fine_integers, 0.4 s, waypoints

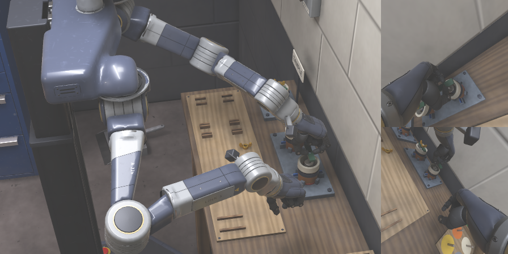R 435 -316 121, 0 1 -100, 87 50 1, 5, tips 15 32 124, 15 61 125, 6 44 75, -10 40 66, -21 39 59. L 567 -125 102, 0 0 -100, -100 1 0, 4, tips 18 -33 107, 18 -59 108, 6 -45 63, -10 -43 57, -22 -41 52. Base. Camera 112 -1357 1299, 8 76 -64, 99 -14 -5
43516,-31642,12078,15778,27160,132,475,1507,3248,12440,1545,6081,12537,639,4366,7465,-990,3984,6560,-2150,3895,5929,56724,-12470,10184,22110,-22317,-73,436,1771,-3261,10668,1816,-5930,10788,642,-4463,6329,-984,-4262,5662,-2218,-4149,5152,0,0,0

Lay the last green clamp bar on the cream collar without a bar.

43515,-31670,12068,15778,27156,131,508,1472,3242,12491,1495,6166,12582,633,4357,7475,-991,3983,6549,-2096,3909,5918,56710,-12359,9041,21929,-21643,-210,0,1756,-3576,10457,1911,-5436,10506,644,-4462,6339,-1021,-4203,5630,-2193,-4155,5155,-14,-5,0
